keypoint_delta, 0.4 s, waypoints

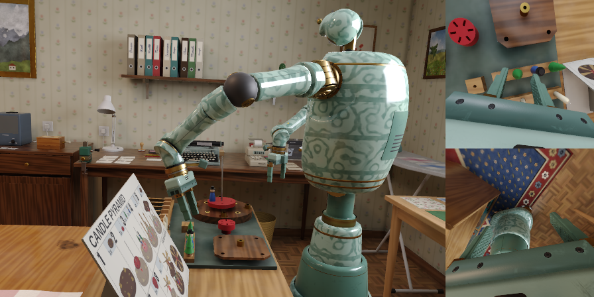R 277 398 1726, -1 100 0, 62 1 78, 110. L -77 371 1073, 36 93 -12, -33 0 -95, 44. Base. Camera 483, 1 15 99, 100 -5 0

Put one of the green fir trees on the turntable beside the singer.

R500500500500500500500500500 L502530500499500504496501495
